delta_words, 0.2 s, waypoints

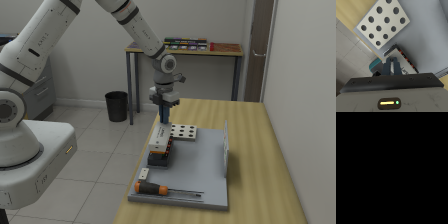R -13 508 1015, 0 100 0, 73 0 -69, 7. Base. Camera 1440, 0 42 91, 100 0 0

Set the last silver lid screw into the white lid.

R near 1 tipaway 0 open 8 B501500501
